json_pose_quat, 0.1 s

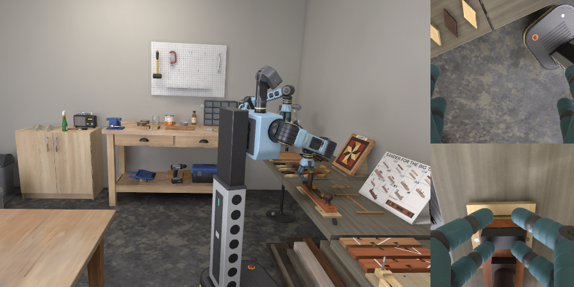R 449 67 70, 0 -1 -100, 95 -31 0, 16, tips 18 -16 131, 19 16 131, -19 16 130, -19 -16 130. L 387 247 386, 0 0 -100, -65 -76 0, 112, tips 18 66 131, 19 -66 131, -19 -66 131, -19 66 131. Base. Camera -748 -1399 660, 36 91 -21, 93 -36 4
{"right": {"position": [0.449, 0.067, 0.070], "rotation": [0.002, 0.808, 0.589, -0.004], "gripper": 0.016, "thumb": [0.018, -0.016, 0.131], "index": [0.019, 0.016, 0.131], "middle": [-0.019, 0.016, 0.130], "ring": [-0.019, -0.016, 0.130]}, "left": {"position": [0.387, 0.247, 0.386], "rotation": [0.001, -0.937, 0.349, -0.001], "gripper": 0.112, "thumb": [0.018, 0.066, 0.131], "index": [0.019, -0.066, 0.131], "middle": [-0.019, -0.066, 0.131], "ring": [-0.019, 0.066, 0.131]}, "base": [0.000, 0.000, 0.000]}

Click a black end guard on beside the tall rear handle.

{"right": {"position": [0.449, 0.066, 0.065], "rotation": [0.001, 0.809, 0.588, -0.004], "index": [0.019, 0.017, 0.131], "middle": [-0.019, 0.016, 0.131], "ring": [-0.019, -0.016, 0.131]}, "left": {"position": [0.388, 0.248, 0.386], "rotation": [0.001, -0.937, 0.349, 0.000], "gripper": 0.111}}
